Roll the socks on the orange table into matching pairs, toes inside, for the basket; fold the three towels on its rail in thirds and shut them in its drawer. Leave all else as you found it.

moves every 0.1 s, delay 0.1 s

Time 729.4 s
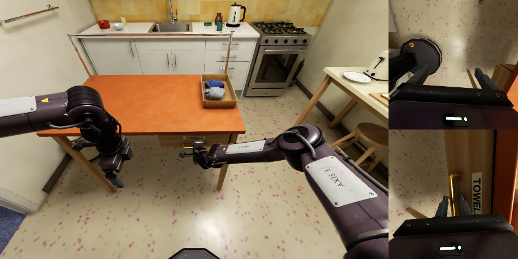C546 R501670381480561576499422562025e568573306 L440625321500600500500500600110e385535276 E500546

R505487484e516495498
R506486482498500500513
R508486480495501499500
R510486477492502498513
R513485473491502498500
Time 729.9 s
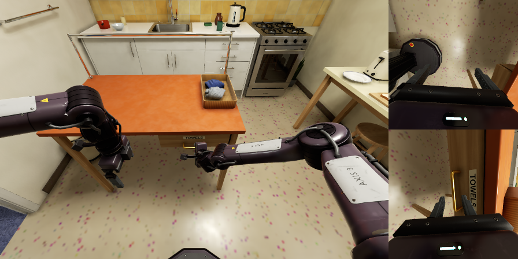C546 R504663372481565573499425566048e578570305 L440625321500600500500500600110e385535276 E500546

R515483471491502498514e521489495
R517482470491502498500e520489494
R518482470491502498513e519491493
R519482472491502498500e517491493
R519483474490502498506e514492493
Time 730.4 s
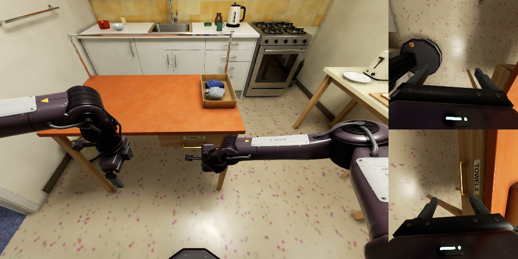C546 R513654356486577562499438578080e590564302 L439625321500600500500500600110e385535277 E500546

R519483476490502497500e513491495
R519483477490502497506e510489496
R520482479489502497500e508487496
R520481480489501497506e509487495
R521481480489501497500e511486495
